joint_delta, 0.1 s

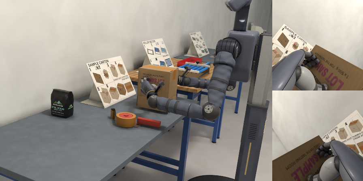R joints 4 22 -25 100 133 -29 -36, 482 -16 974, 1 100 0, 92 -1 39, 67, tips 15 6 124, 21 87 125, 4 87 125, -12 88 122, -27 86 110. L joints -1 29 -4 94 137 -51 -30, 483 169 974, 0 -100 0, -92 0 -40, 63, tips 15 -8 124, 21 -86 125, 4 -86 125, -12 -87 122, -28 -88 109. Torso joints 725. Base. Camera -192 1945 1446, 39 -88 -27, -91 -42 7

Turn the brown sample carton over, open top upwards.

R530558443547508582575501t500499500i500501500m499500501r500501500l499503499 L493539483550490556581499t500499500i500500500m501500501r500500500l500500500 B500500500
